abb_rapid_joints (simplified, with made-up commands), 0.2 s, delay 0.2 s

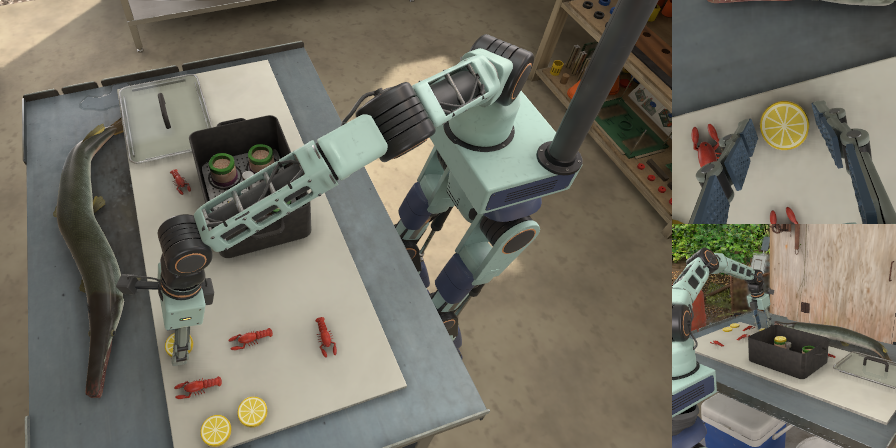R joints -34 68 -37 53 35 54 5, 733 215 40, 26 0 -97, -1 -100 0, 61. Torso joints 429. Base. Camera 609 697 957, -21 -56 -81, -94 33 1
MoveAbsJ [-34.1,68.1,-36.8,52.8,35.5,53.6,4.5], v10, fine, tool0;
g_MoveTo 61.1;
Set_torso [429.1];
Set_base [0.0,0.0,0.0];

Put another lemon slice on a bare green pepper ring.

MoveAbsJ [-34.1,68.2,-36.8,52.8,35.5,53.4,4.5], v10, fine, tool0;
g_MoveTo 44.7;
Set_base [-0.1,-0.1,0.0];
